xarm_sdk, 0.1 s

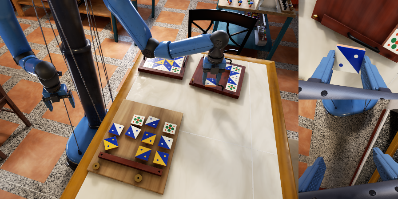R 312 -68 1022, 0 0 -100, 0 100 0, 94. L 376 651 1108, 4 5 -100, 32 95 6, 51. Base. Camera 1034 204 1793, -65 14 -74, 21 98 1
right.set_servo_cartesian([311.8, -68.4, 1022.1, 180.0, 0.0, -180.0])
right.set_gripper_position(850)
left.set_servo_cartesian([376.4, 651.5, 1108.0, 176.4, 1.5, 161.5])
left.set_gripper_position(462)
base.move(0.0, 0.0, 0.0)

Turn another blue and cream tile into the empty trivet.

right.set_servo_cartesian([311.8, -68.3, 1022.1, 180.0, 0.0, -180.0])
left.set_servo_cartesian([353.8, 696.0, 1108.7, 179.3, 0.0, 153.0])
left.set_gripper_position(408)
